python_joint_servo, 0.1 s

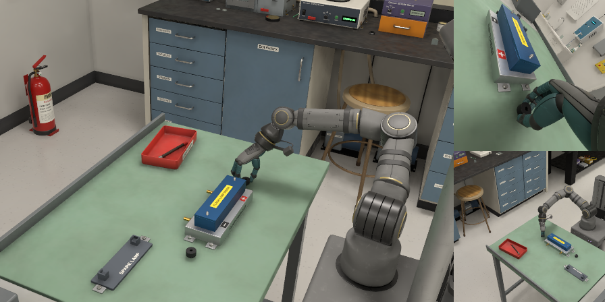R joints -84 -65 -95 102 -40 52 -47, 453 -181 17, 0 0 -100, 78 62 0, 17, tips 12 23 104, 18 54 106, 3 52 105. Torso joints 467. Base. Camera 43 1015 842, 32 -80 -50, -92 -40 5
arm.servo_j([-1.465, -1.143, -1.664, 1.782, -0.704, 0.903, -0.820])
arm.gripper.move(0.017)
arm.move_thumb(0.012, 0.023, 0.104)
arm.move_index(0.018, 0.054, 0.106)
arm.move_middle(0.003, 0.052, 0.105)
torso.move(0.467)
base.move(0.000, 0.000, 0.000)

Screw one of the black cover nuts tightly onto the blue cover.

arm.servo_j([-1.497, -1.171, -1.622, 1.702, -0.676, 1.030, -0.925])
arm.gripper.move(0.002)
arm.move_thumb(0.015, 0.039, 0.100)
arm.move_index(0.017, 0.043, 0.102)
arm.move_middle(0.003, 0.047, 0.103)
